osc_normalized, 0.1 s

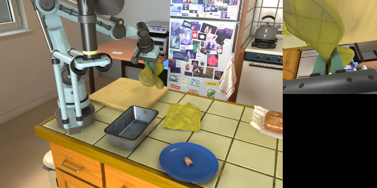R 359 35 160, 35 30 -89, -66 75 0, 12. Camera -87 -888 517, 36 83 -43, 92 -40 -1

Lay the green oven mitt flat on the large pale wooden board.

[-0.095, 0.105, -0.023, -0.001, 0.006, 0.070, 0.85]
